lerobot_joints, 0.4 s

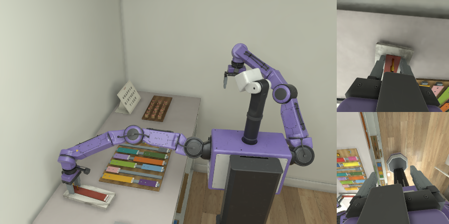R joints 146 -11 47 44 30 -132 89, 489 30 1268, 0 0 -100, 0 -100 0, 94. L joints 146 77 -99 41 71 -85 -10, -9 846 884, 0 0 -100, 97 -23 0, 45. Torso joints 729. Base. Camera -972 280 1998, 84 7 -54, 9 -100 1
{"right_j1.pos": 146.4, "right_j2.pos": -10.9, "right_j3.pos": 46.7, "right_j4.pos": 43.7, "right_j5.pos": 30.4, "right_j6.pos": -131.7, "right_j7.pos": 88.7, "right_grip.pos": 100, "left_j1.pos": 145.6, "left_j2.pos": 76.9, "left_j3.pos": -99.3, "left_j4.pos": 40.5, "left_j5.pos": 71.1, "left_j6.pos": -85.1, "left_j7.pos": -9.6, "left_grip.pos": 48, "t1.pos": 729.0, "forward.pos": 0.0, "left.pos": 0.0, "turn_left.pos": 0.0}

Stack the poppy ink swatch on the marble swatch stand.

{"right_j1.pos": 146.4, "right_j2.pos": -10.8, "right_j3.pos": 46.7, "right_j4.pos": 43.9, "right_j5.pos": 30.3, "right_j6.pos": -131.6, "right_j7.pos": 88.6, "right_grip.pos": 100, "left_j1.pos": 146.7, "left_j2.pos": 74.6, "left_j3.pos": -102.6, "left_j4.pos": 41.7, "left_j5.pos": 73.6, "left_j6.pos": -87.7, "left_j7.pos": -9.3, "left_grip.pos": 48, "t1.pos": 729.0, "forward.pos": 0.0, "left.pos": 0.0, "turn_left.pos": 0.0}
